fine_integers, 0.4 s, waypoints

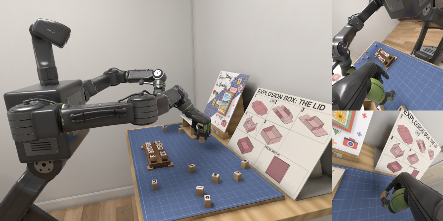R 596 77 75, 0 0 -100, 94 -34 0, 9, tips 15 29 124, 15 63 126, 6 44 72, -10 40 64, -22 40 57. L 408 308 125, 0 -1 -100, 18 98 -1, 22, tips 15 -21 124, 15 -73 126, 7 -44 74, -10 -41 66, -21 -39 59. Base. Camera 386 -859 456, 6 96 -26, 99 -8 -7
59564,7671,7506,25674,18064,-15,917,1521,2925,12414,1522,6266,12553,612,4418,7158,-990,4025,6377,-2153,3951,5668,40809,30824,12455,-2783,-31272,83,2199,1491,-2124,12441,1500,-7290,12561,659,-4355,7404,-989,-4051,6558,-2128,-3949,5924,0,0,0

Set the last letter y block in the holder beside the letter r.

48327,11529,8700,23130,21291,2,0,1501,3299,12315,1570,5802,12460,615,4423,6778,-990,4026,6076,-2142,4072,5404,40796,30813,12552,-2785,-31286,77,2210,1487,-2059,12483,1521,-7344,12522,657,-4364,7423,-992,-4050,6549,-2100,-3952,5930,2,-2,0
